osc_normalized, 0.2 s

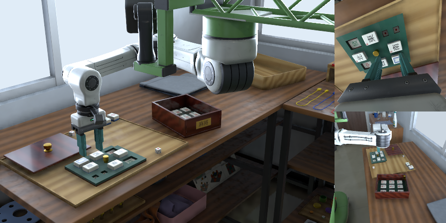R 694 191 75, 0 0 -100, 15 99 0, 48. Base. Camera -253 926 675, 61 -70 -38, -76 -65 -1

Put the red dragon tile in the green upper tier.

[0.199, -0.258, 0.012, 0.000, 0.001, -0.299, -0.02, 0.000, 0.000, 0.000]
